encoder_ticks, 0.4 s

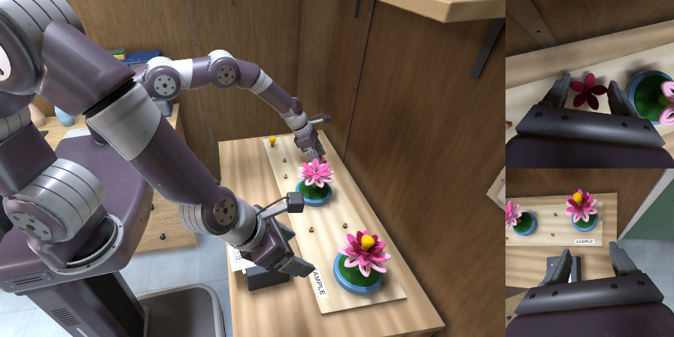R joints 23 -15 60 107 110 20 45, 435 -270 238, 62 8 -78, 13 -99 0, 69. L joints 7 80 -2 56 45 26 107, 694 201 60, 46 -25 -86, -48 -88 0, 69. Torso joints 791. Base. Camera 314 -562 699, 13 76 -63, 98 -21 -5
2309,1875,2732,3265,3300,2272,2556,69,2130,2960,2028,2690,2556,2338,3262,69,791,0,0,2048

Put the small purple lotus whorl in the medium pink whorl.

2306,1875,2733,3264,3301,2271,2557,69,2130,2947,2028,2701,2552,2340,3265,63,791,0,0,2048
